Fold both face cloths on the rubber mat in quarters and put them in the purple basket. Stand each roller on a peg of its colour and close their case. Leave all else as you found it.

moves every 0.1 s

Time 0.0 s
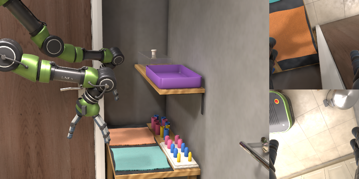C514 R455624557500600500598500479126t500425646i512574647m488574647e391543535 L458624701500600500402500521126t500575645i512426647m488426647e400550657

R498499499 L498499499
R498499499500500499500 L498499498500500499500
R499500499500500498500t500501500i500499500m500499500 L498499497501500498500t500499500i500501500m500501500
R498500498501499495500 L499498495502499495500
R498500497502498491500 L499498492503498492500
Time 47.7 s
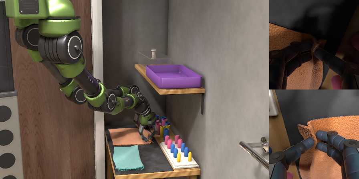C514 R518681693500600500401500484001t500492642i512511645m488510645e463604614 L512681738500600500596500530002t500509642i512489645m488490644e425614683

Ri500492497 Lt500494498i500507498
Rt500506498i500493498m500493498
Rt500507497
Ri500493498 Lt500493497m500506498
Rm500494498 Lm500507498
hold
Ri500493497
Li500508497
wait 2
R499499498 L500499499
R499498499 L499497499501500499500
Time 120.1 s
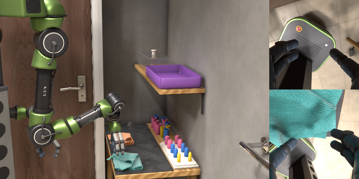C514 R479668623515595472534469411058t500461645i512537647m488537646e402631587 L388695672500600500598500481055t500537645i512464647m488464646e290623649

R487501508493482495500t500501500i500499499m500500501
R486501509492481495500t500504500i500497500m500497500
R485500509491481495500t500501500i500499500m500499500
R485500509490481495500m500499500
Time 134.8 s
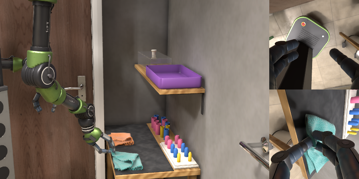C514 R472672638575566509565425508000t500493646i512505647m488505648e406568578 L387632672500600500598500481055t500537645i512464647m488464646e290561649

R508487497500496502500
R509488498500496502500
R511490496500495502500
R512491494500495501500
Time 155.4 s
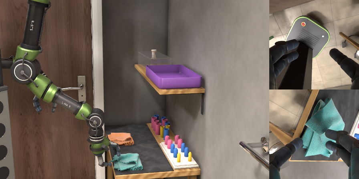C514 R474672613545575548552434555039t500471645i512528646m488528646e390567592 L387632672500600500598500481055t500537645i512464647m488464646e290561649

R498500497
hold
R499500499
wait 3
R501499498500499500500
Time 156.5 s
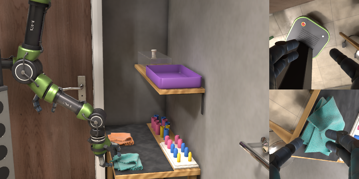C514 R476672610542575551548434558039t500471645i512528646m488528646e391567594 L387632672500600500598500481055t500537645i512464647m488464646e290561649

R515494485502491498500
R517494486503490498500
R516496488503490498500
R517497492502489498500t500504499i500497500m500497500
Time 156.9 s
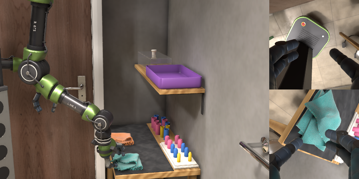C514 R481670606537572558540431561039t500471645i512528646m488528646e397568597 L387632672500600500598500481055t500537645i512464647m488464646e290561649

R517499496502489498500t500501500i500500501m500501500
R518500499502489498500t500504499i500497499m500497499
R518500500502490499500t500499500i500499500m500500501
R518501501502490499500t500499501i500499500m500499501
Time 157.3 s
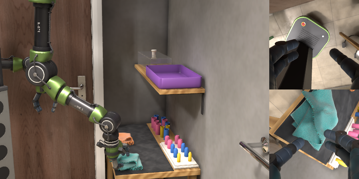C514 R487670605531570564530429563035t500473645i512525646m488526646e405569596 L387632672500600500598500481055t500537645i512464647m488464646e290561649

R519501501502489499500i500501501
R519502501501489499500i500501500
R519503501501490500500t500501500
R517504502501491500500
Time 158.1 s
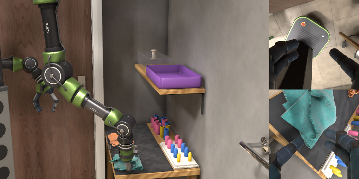C514 R497672606519568571517427566036t500473646i512526646m488526647e421570592 L388632672500600500598500481055t500537645i512464647m488464646e290561649

hold
hold
hold
R499500501500500499500
R499500503500499497500i500499500
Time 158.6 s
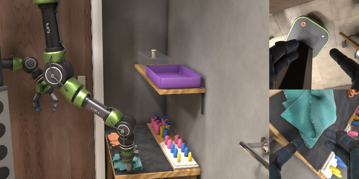C514 R497672607518568571517426566036t500473646i512526646m488526647e422570592 L388632672500600500598500481055t500537645i512464647m488464646e290561649

R499500507500498495500
R499500510501496493500t500501500i500499500m500499500
R499501513501495492500i500499500
R499501514501495491500
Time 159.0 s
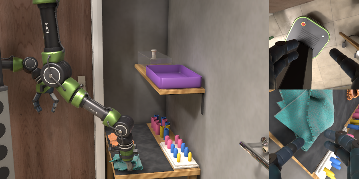C514 R497672610520566573508425566034t500474646i512525646m488525647e420570593 L388632672500600500598500481055t500537645i512464647m488464646e290561649

R497502515501495491500
R496501516501495491500t500501500m500499500
R495501516501496492500i500499500
R496500515501497493500t500502500i500498500m500498500
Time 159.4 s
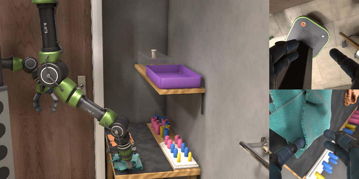C514 R496673616523563574496424565033t500475646i512525646m488524647e417570593 L388632672500600500598500481055t500537645i512464647m488464646e290561649

R496501513t500504499i500497500m500496499
R497501510500499498500t500502500m500498500
R498500507t500504499i500498500m500496499
R499500504t500502500i500497500m500498500
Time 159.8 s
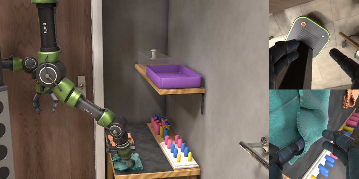C514 R496673619523562575494424565026t500478645i512522646m488521646e415570594 L387632672500600500598500481055t500537645i512464647m488464646e290561649

Rt500503499m500497499
R499500500t500502500m500498500
R499500498
Rt500505499i500496499m500496499
R499501498t500499500i500500501m500501500
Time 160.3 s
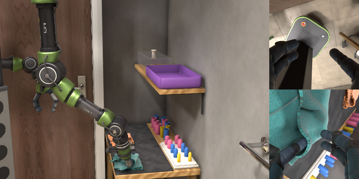C514 R495673619523562575494424565020t500481645i512519646m488518646e415570594 L387632672500600500598500481055t500537645i512464647m488464646e290561649

R499501498t500503499i500497499m500497499
R499501497t500501501i500498500m500499501
Rt500502501i500495500m500497501
R500500498t500502501m500497501
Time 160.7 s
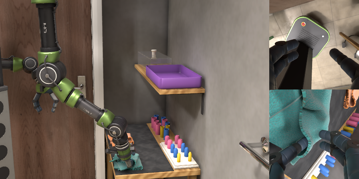C514 R495674618523562575494424565016t500483645i512516646m488517646e415570594 L388632672500600500598500481055t500537645i512464647m488464646e290561649

R500501498t500504500i500496500m500495500
R500501497t500504500i500495500m500495500
R499502497t500504500m500495500
Rt500504500i500496500m500495500
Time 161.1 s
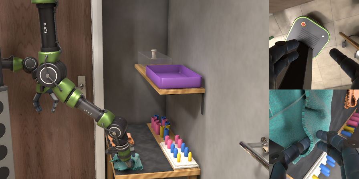C514 R495674617523562575494424565006t500487645i512511646m488511647e416570594 L387632672500600500598500481055t500537645i512464647m488464646e290561649

Rt500504500i500495500m500495500
Rt500504500i500495500m500495500
Rt500504500i500495500m500495500
Rt500505500i500494500m500494500
Rt500501499i500493499m500493499
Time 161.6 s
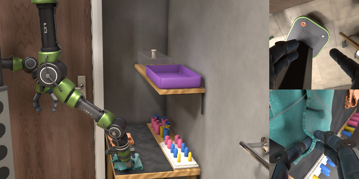C514 R495674617523562575494424565001t500489647i512508648m488507648e416570594 L387632672500600500598500481055t500537645i512464647m488464646e290561649

Rt500503499i500494499m500495499
Rt500510496i500492496m500492496
Rt500516493i500490494m500489494
Rt500519491i500487493m500486493
hold
Rm500487494
hold
R500499500
R501499499500499501500
R503499498500499502500
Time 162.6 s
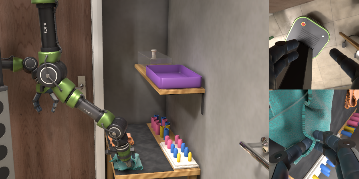C514 R495674617523562575494424565000t500490646i512506647m488505647e416570594 L387632672500600500598500481055t500537645i512464647m488464646e290561649

R505499497499499504500
R507499497499498505500
R509498496498498506500
R510498495498498507500
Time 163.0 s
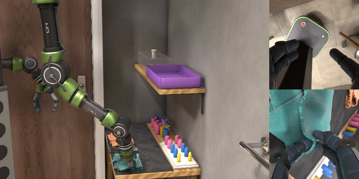C514 R497674616518564574496425566000t500490646i512506647m488505647e420570593 L387632672500600500598500481055t500537645i512464647m488464646e290561649

R510498495498498507500
R510498496499497508500
R509499496499497508500
R509499496499498508500
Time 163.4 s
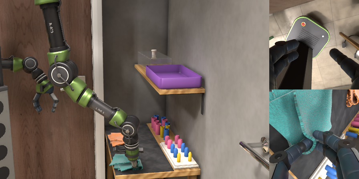C514 R501674615510567574501426567000t500490646i512506647m488505647e428569592 L388632672500600500598500481055t500537645i512464647m488464646e290561649

R509499496498498508500
R509499496498498508500
R509499497498498508500
R508500497498498509500
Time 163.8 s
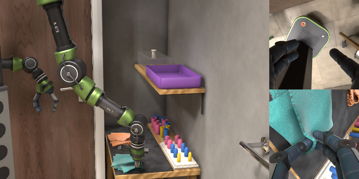C514 R504674614502569573507427568000t500490646i512506647m488505647e438567591 L388632672500600500598500481055t500537645i512464647m488464646e290561649

R507499497499499509500
R507499497499499507500
R505499498499499506500
R504500498499499504500
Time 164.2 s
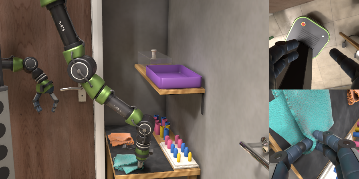C514 R506674613495569572513429569000t500490646i512506647m488505647e447565591 L388632672500600500598500481055t500537645i512464647m488464646e290561649

R502500499499499503500
hold
hold
R499499500
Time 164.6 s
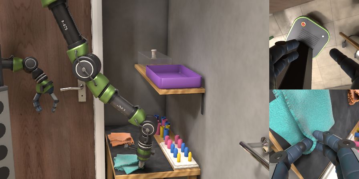C514 R507674612493570571514430570000t500490646i512506647m488505647e451563590 L388632672500600500598500481055t500537645i512464647m488464646e290561649

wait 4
R499498501
Rt500513494i500490495m500491495
R499498502t500503498i500500498m500501498
R499498502t500500499i500503499m500504499
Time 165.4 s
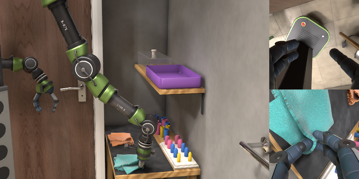C514 R507674613493570571514430570000t500491646i512507647m488506647e450563591 L388632672500600500598500481055t500537645i512464647m488464646e290561649

R499497503t500492500i500510500m500511500
R499497503t500495500i500506500m500506500
R499497503t500490500i500510500m500510500
R500497502t500496500i500504500m500504500
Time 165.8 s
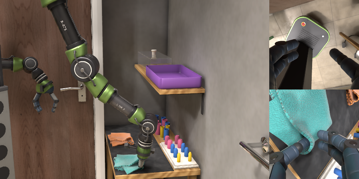C514 R507673614493570571514430570013t500484645i512515647m488515647e449564591 L388632672500600500598500481055t500537645i512464647m488464646e290561649

R500498500t500495500i500505500m500505500
R500498497t500496500i500504500m500504500
R500498493t500496500i500504500m500504500
R501497490t500496500i500504500m500504500
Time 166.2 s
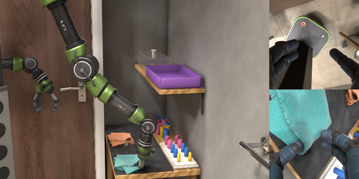C514 R507672613493570571514430570024t500478645i512520647m488520647e449564591 L388632672500600500598500481055t500537645i512464647m488464646e290561649

R501497488t500496500i500504500m500504500
R501496488t500496500i500504500m500504500
R498495491498498499500t500496500i500504500m500505500
R496494494496495498500t500496500i500504500
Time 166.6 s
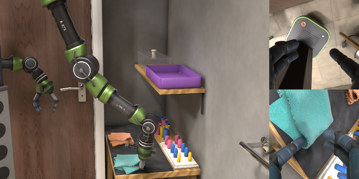C514 R507671609492570571513430570034t500474645i512525647m488525647e449564590 L388632672500600500598500481055t500537645i512464647m488464646e290561649

R492493497492490496500t500497500i500504500m500504500
R490493499489487495500t500497500i500504500m500504500
R488493500487484494500
R488493500487483494500t500497500i500503500m500503500
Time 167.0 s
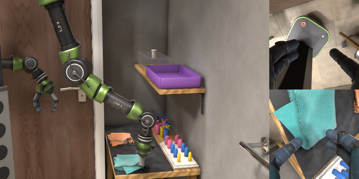C514 R505670608487578561500438579042t500470646i512529647m488529647e440567592 L388632672500600500598500481055t500537645i512464647m488464646e290561649

R488494499488482494500
R488495499488482494500t500497500i500502500m500502500
R488497499489482493500
R487498499489482492500t500498500i500502500m500502500
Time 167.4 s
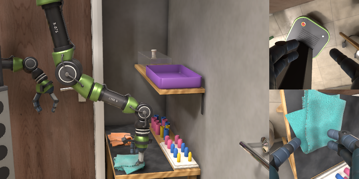C514 R500668608482587545478451585047t500467645i512531647m488531647e432569594 L388632672500600500598500481055t500537645i512464647m488464646e290561649

R486499499490482492500
R485500500491482491500t500498500i500502500m500502500
R484501501491482491500i500502500m500502500
R484503501491481491500t500498500i500502500m500502500
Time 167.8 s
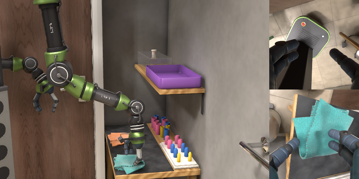C514 R496668608483594531456465582050t500465645i512533647m488533647e422570594 L388632672500600500598500481055t500537645i512464647m488464646e290561649

R483505501491481492500
R483506501492481493500t500498500i500502500m500502500
R483508501492482493500
R483508501493483493500
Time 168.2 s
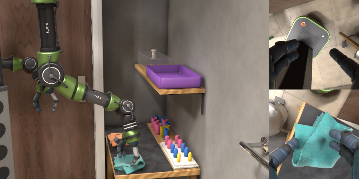C514 R490670608485598517435478573054t500464645i512535647m488535647e414570593 L388632672500600500598500481055t500537645i512464647m488464646e290561649

R485508502493485493500
R487508502495487494500
R490506501496490496500
R493504500498493497500
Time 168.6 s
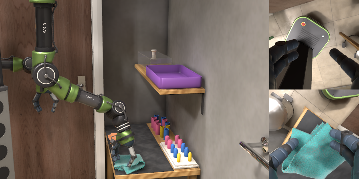C514 R486673608490599508423488563055t500463645i512535647m488535647e409570591 L387632672500600500598500481055t500537645i512464647m488464646e290561649

R496502500
hold
hold
hold
R500500500501501499500
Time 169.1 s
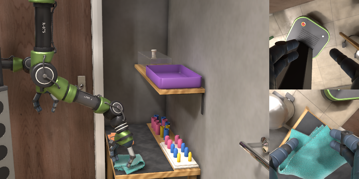C514 R485674608492599507421489560055t500463645i512535647m488535647e407570591 L387632672500600500598500481055t500537645i512464647m488464646e290561649

R500500500504503497500t500501500i500499500m500499500
R501500499508505494500
R501502499511507491500
R501505499513508490500t500504500i500497500m500497500
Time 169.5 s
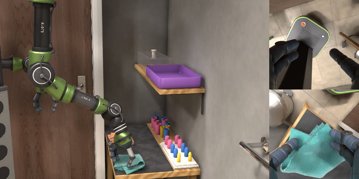C514 R486674608498599514423489563054t500464645i512535647m488535647e405569590 L388632672500600500598500481055t500537645i512464647m488464646e290561649

R500508500513508490500t500501500i500499500m500499500
R500510500510506493500
R500511500506504496500
R500509500
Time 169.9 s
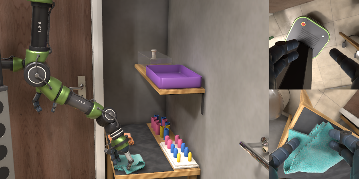C514 R486677609508596526427488568051t500465645i512534647m488534647e402569590 L387632672500600500598500481055t500537645i512464647m488464646e290561649

R500507499
R500505499
R500504499
R499502500500501500500t500506499i500495499m500495499
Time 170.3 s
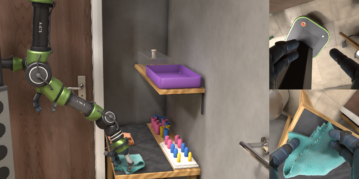C514 R486679609509596527428488568051t500465645i512534647m488534647e403569591 L387632672500600500598500481055t500537645i512464647m488464646e290561649

R498501501500502500500t500511498i500491499m500491499
R497501501501503500500t500515497i500488498m500488498
R498500501501504501500t500513497i500489498m500488498
R498500500501504501500t500510498i500490498m500489498
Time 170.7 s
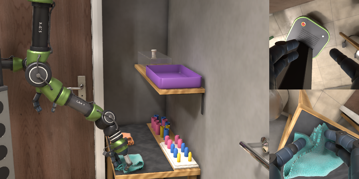C514 R485680609509596527430487570028t500479643i512524645m488525645e403569591 L387632672500600500598500481055t500537645i512464647m488464646e290561649

R498500500501504501500i500493499
R498500500501504501500t500501501i500496500m500495500
R497500501501505501500m500498501
R497500501501505501500t500497502i500501501m500500501
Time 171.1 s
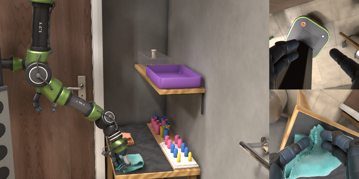C514 R485680609510596528434485574019t500483643i512518645m488519645e403569590 L387632672500600500598500481055t500537645i512464647m488464646e290561649

R497500501501505501500t500495502i500504502m500503501
R497500500501506501500t500494502
R497500500501506501500t500496501
R497500501501507501500t500504499i500497499m500498500
